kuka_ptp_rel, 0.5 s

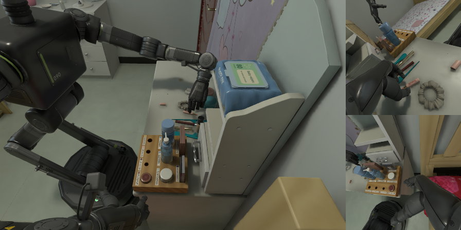R joints 104 77 -105 89 -53 66 -158, 446 -351 164, -41 67 -62, 87 7 -49, 96, tips 15 -12 123, 21 106 124, 4 106 125, -13 107 122, -28 104 102. L joints 69 21 -52 50 91 -90 -76, 567 139 45, -9 1 -100, 14 99 -1, 18, tips 15 -24 125, 15 -70 125, 6 -44 75, -10 -40 66, -21 -39 60. Torso joints 233. Base. Camera 608 -510 639, -14 69 -71, 98 20 0

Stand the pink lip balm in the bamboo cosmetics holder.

L: PTP_REL {A1 -0.42, A2 -0.72, A3 -0.09, A4 -2.13, A5 -0.39, A6 0.64, A7 -1.81}
L: GRIP(17.9)
